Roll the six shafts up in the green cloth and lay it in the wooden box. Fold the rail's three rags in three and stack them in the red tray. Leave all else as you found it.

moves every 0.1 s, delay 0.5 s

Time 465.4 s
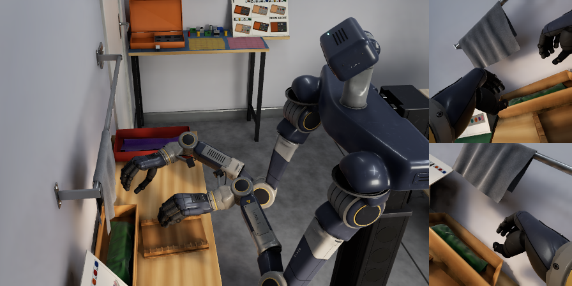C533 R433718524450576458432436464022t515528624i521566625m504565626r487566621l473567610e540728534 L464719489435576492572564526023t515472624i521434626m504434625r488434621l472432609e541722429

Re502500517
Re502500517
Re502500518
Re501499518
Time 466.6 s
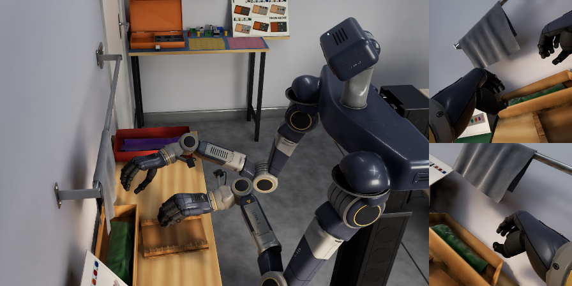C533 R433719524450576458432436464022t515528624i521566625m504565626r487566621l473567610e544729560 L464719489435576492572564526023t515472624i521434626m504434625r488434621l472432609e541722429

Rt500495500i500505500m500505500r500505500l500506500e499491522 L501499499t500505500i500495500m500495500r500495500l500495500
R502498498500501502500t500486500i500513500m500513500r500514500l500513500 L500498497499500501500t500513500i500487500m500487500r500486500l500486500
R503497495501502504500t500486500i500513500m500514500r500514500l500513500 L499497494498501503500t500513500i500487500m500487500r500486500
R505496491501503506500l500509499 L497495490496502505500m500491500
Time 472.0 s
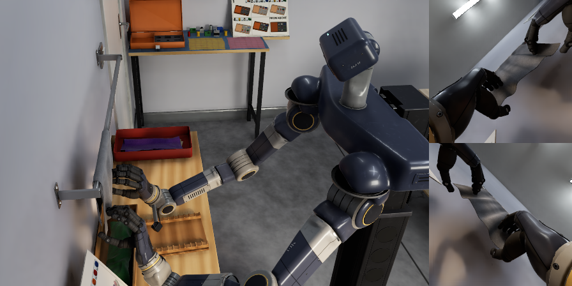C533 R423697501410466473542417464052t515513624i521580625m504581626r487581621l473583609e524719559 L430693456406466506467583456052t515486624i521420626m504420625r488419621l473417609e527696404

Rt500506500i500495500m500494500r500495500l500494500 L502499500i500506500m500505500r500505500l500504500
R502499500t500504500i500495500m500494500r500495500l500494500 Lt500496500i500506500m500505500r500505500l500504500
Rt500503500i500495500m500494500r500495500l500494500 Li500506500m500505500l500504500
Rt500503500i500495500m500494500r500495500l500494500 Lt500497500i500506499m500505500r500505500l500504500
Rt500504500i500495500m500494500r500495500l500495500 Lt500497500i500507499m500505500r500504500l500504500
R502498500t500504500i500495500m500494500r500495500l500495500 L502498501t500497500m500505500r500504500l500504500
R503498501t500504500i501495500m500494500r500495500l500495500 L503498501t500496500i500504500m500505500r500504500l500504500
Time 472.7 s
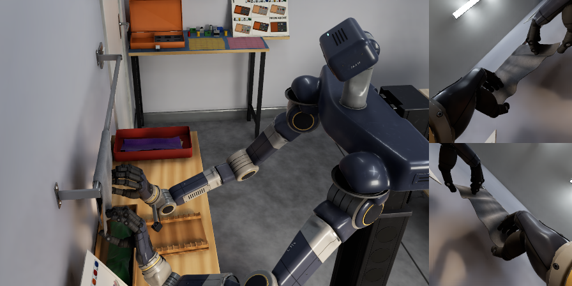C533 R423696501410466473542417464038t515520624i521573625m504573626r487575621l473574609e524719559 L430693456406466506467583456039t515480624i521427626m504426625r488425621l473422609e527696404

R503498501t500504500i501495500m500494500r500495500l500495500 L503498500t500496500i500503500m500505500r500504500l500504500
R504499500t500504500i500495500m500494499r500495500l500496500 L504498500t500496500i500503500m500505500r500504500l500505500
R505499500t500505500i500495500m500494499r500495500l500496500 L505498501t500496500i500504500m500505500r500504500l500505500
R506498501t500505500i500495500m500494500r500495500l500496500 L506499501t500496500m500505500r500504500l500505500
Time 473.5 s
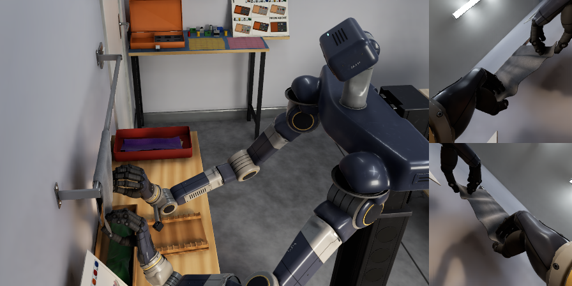C533 R424696501410466473542417464015t515529624i521561625m504557625r487562621l472561609e526720560 L431692457406466506467583456018t515472624i521439625m504439625r488436621l473433609e528696403

Rt500505500i500494499m500495500r500495500l500495500 L502499500t500496500i500504500m500506500r500504500l500506500
R502499500t499505500i500494499r500495500l501495500 Lt500496500i500504500m500506500r500504500l500506500
Rt499506499r500495500l501496500 Lt500495500i500504500m500505500r500504500l500506500
Rt500508500 Lt500495500i500505499r500505500
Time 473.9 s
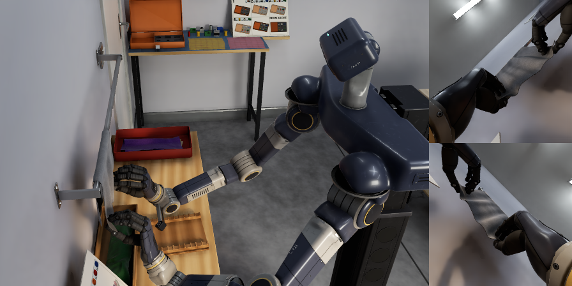C533 R426696501410466473542417464003t515535624i521554626m504551626r487555622l472556609e528721561 L434692457406466506467583456008t515467624i521444625m504445626r488441621l472441610e529696401

Rt500507498m500497498 Lt500494500i500505499r500505500
Rt501512496i499494498m500496498 Lt500493500r500505500
Rt501516494i498492497m501495497 Lt500494498i499503499m500502498r500504500
Lt500489496i499507498m500504498
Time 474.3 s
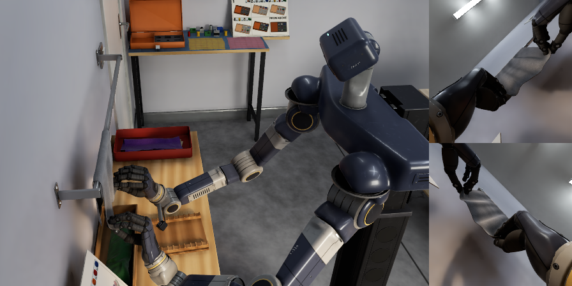C533 R427696501410466473542417464000t515537625i522550626m504548627r487549622l472550609e528721561 L434692457406466506467583456000t515463625i521448626m504452626r488446621l472448610e530696401

Lt501485495i499509497m501505498
Lt501485495m501504498
Ri500492497
hold
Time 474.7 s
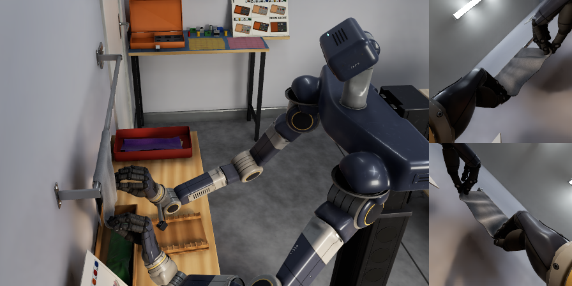C533 R427696501410466473542417464000t515538626i521549625m504548626r487547622l473549609e528721561 L434692457406466506467583456000t515462626i522448626m504452626r488452622l472450610e530696401

hold
hold
hold
hold
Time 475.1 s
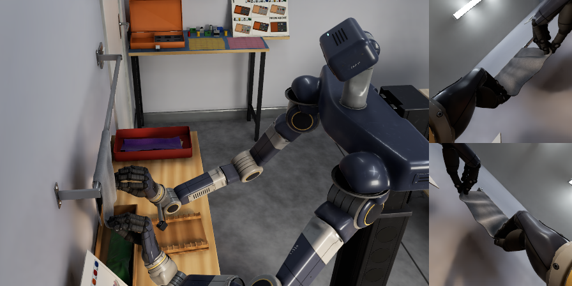C533 R427696501410466473542417464000t514538625i521549625m504548626r487547622l473549609e528721561 L434692457406466506467583456000t515462625i522449626m504453626r488453622l472450610e530696401

hold
Rt501516495 Lt501484495
Rt502519493i498491496m500495497 Lt501482493i498510496m500505497
Ri498490496e503504490 Lt501481493
Rt502519493m500494497e506507484
Re506506484
Re505505485
Re504504485
Re504504485
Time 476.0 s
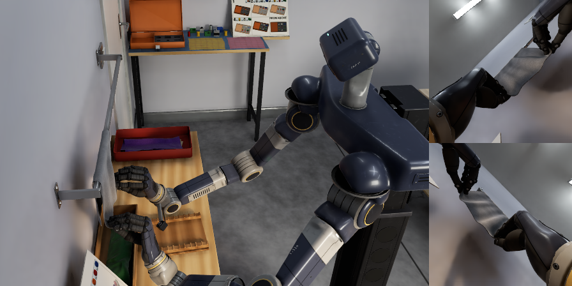C533 R427695501410466473542417464000t514539625i521550625m504548626r487547622l473549609e529722560 L434692457406466506467583456000t515461625i521449626m503453625r488453622l472450610e530696401

Re503503485
Re503502485
Re502501484
Re502501484
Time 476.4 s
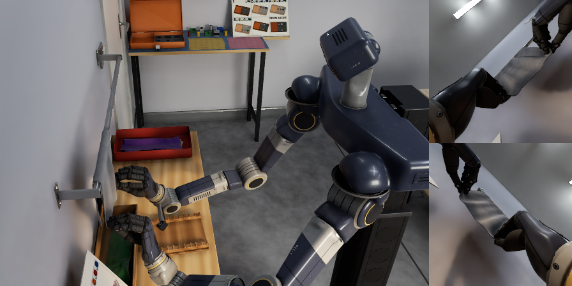C533 R427696501410466473542417464000t514539625i521549625m503548626r487547622l473549609e532725553 L434692457406466506467583456000t515461625i520449626m503453625r488453622l472450610e530696401

Re501500485
Re501500485
Re501499485
R503498501500500499500 L503498501500500499500
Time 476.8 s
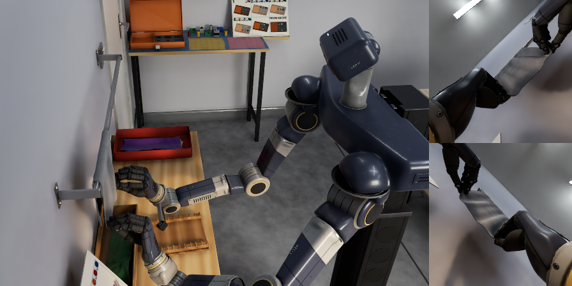C533 R427696501410466473542417464000t514539625i521549625m503548626r487547622l473549609e534726546 L434692457406466506467583456000t515461625i520449626m503453625r488453622l472450610e530696401

R506495501499501498500 L506496501501499498500
R510491502499502497500 L510494501502498497500
R515487502498503495500 L513492501502498496500
R519484502498503494500 L516489501502497494500
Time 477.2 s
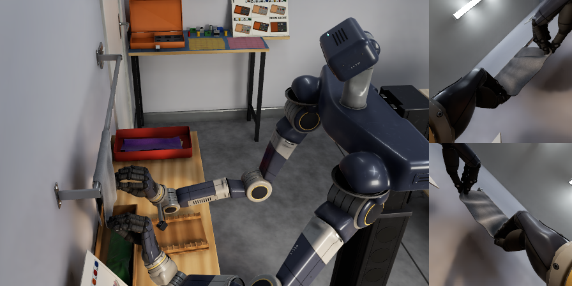C533 R427696501410466473542417464000t514539625i521549625m503548626r487547622l473549609e536727540 L434692457406466506467583456000t515461625i520449626m503453625r488453622l472450610e530696401

R521482502498503493500 L518487501503496493500
R521481503498503492500 L518486502504497493500
R520481503498504492500 L517486502504497492500
R518481503497504491500 L516486502504496492500
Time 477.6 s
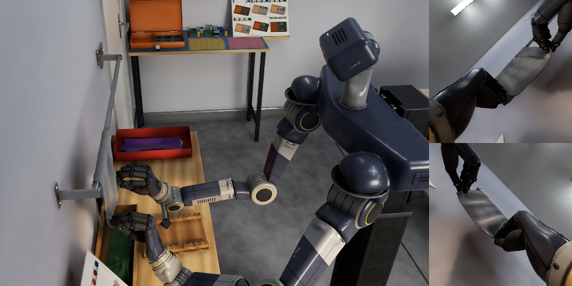C533 R430693502407471476537414464000t514539625i521549625m503548626r487547622l473549609e542730540 L437690457405470503472586457000t515461625i520449626m503453625r488453622l472450610e533697398

R517482502497504491500 L516484502504496492500
R516482502498504491500 L516482501504496491500
R515481502498505490500 L516481501504496490500
R515481503498505489500 L515481502504496490500
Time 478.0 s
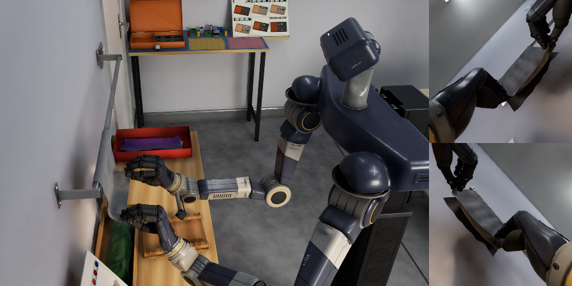C533 R439685503403482481524410465000t514539625i521549625m503548626r487547622l473549609e554733542 L444685457402482496485591461000t515461625i520449626m503453625r488453622l472450610e541698392

R514482502498504489500 L514481502504496490500
R512482502497504489500 L513482502504496490500
R511483500497503489500 L511482501505497490500
R511485500496501488500e501496471 L509484501506499489500e493498502
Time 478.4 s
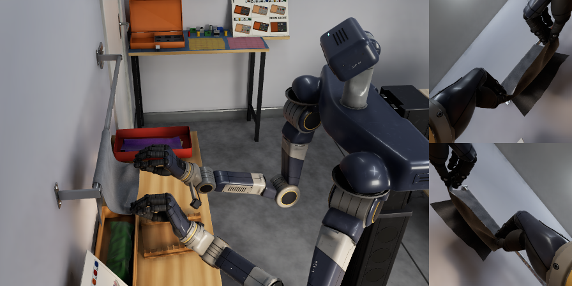C533 R445678504401496488508406467000t514539625i521549625m503548626r487547622l473549609e561734543 L451678457401496489500594466000t515461625i520449626m503453625r488453622l472450610e548702390

R509487501495500487500e496495477 L509486501507500489500e491494501
R507487503493499487500e491494477 L508487501509501489500
R507487503491497487500 L507487500511503489500
R506487502490496487500 L506487500512504489500
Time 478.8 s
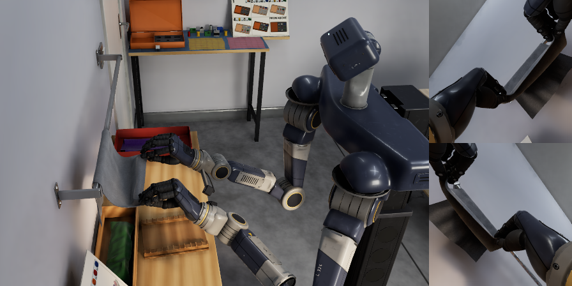C533 R450671505401512493490405470000t514539625i521549625m503548626r487547622l473549609e564734536 L456671458402513484516595474000t515461625i520449626m503453625r488453622l472450610e549705392

R506487502489496487500 L506487500513504489500
R506489502489496487500 L506489500513504490500
R505491503490496489500 L505491500511504492500
R503493503493497492500 L504493500509503493500
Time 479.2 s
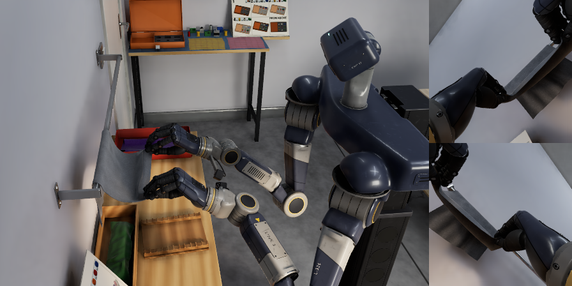C533 R453666505405531489472406479000t514539625i521549625m503548626r487547622l473549609e561731526 L459666458405531490532594486000t515461625i520449626m503453625r488453622l472450610e546703392

R502495502495498494500 L503495501506502495500
R502497501497499496500 L502497501503501497500
hold
hold
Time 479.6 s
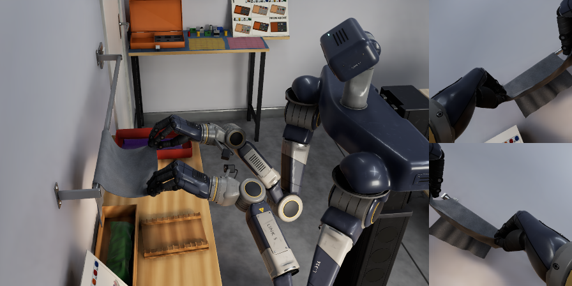C533 R456662505414545477456411491000t514539625i521549625m503548626r487547622l473549609e554726515 L461662458411545503545589501000t515461625i520449626m503453625r488453622l472450610e543700391

L501499501
hold
hold
hold
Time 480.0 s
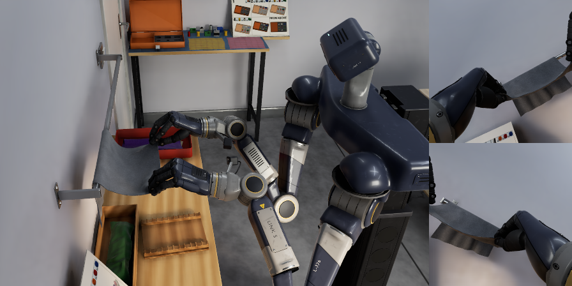C533 R456661506417549473450413494000t514539625i521549625m503548626r487547622l473549609e551723511 L462661458413549507550587505000t515461625i520449626m503453625r488453622l472450610e542698391

R501500502
L501499502
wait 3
R501499501 B499500500
L501500501 B492500500
B479500500
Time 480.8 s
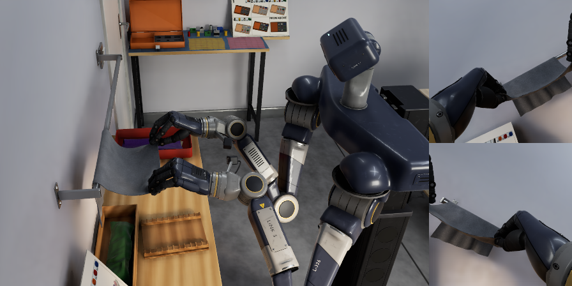C533 R456661506417549474450413494000t514539625i521549625m503548626r487547622l473549609e551723511 L462661459413549507550587505000t515461625i520449626m503453625r488453622l472450610e541698391

B465500500
B453500500
L507496501501500501500 B445500500
B440500500
L499501500500500500500 B439500500
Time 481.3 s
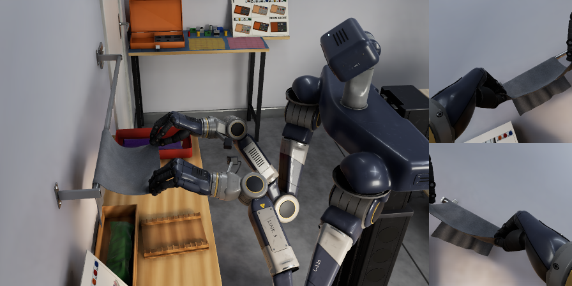C533 R458662506417550474450414494000t514539625i521549625m503548626r487547622l473549609e555723512 L464662459414550507550586505000t515461625i520449626m503453625r488453622l472450610e545698392

B442500500
B448500500
B456500501
B467500501
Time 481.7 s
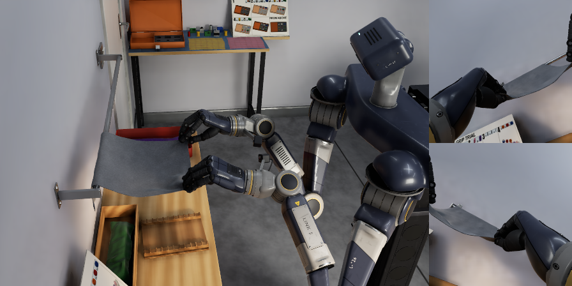C533 R484661509417549473451413494000t514539625i521549625m503548626r487547622l473549609e578723514 L489661462413549508549587506000t515461625i520449626m503453625r488453622l472450610e568699394

L498500501 B481500500
hold
B500497501
B500493503
